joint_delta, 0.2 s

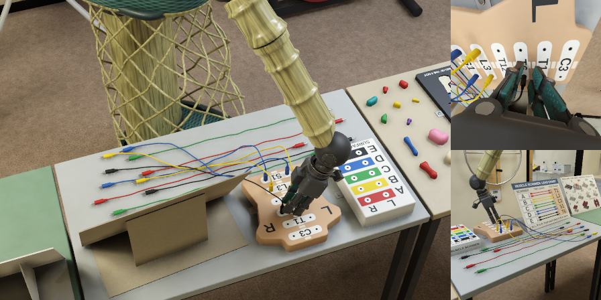R joints 115 28 5 83 138 52 -18, 726 -512 70, -31 -18 -93, 49 -87 1, 20. Torso joints 764. Camera 1133 -1498 1464, -35 57 -74, 86 50 -2

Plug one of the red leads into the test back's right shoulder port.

R544505502535493490506499
